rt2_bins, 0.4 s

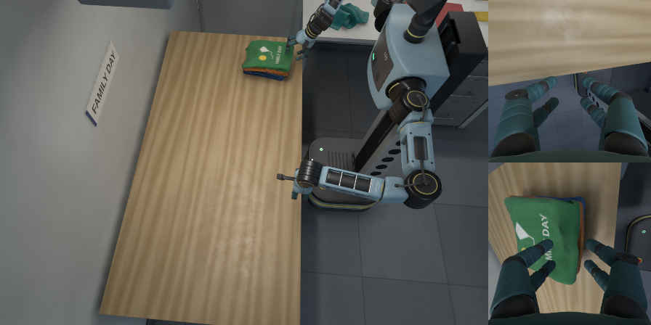R 397 -267 896, 43 -6 -90, -89 13 -43, 46, tips 19 -31 131, 19 31 131, -19 31 131, -19 -30 131. L 379 419 931, -3 -21 -98, -11 -97 21, 34, tips 18 25 131, 19 -25 131, -19 -25 131, -19 25 131. Base. Camera 553 878 2039, 3 -44 -90, -100 -6 0

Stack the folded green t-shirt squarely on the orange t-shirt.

0 131 127 141 131 144 128 134 128 125 128 128 131 128 128 131 128 128 125 128 128 128 128 128 128 128 176 128 128 128 128 128 128 128 128 128 128 128 128 128 128 128
